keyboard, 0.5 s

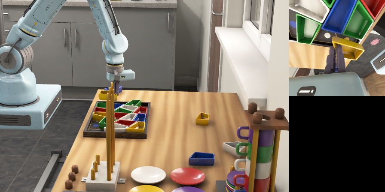R -112 609 1798, -2 100 -1, -93 -2 -37, 3. Base. Camera 678, 0 33 95, 100 -1 0

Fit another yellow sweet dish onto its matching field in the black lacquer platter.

> a4 f1 w4 q1 x3
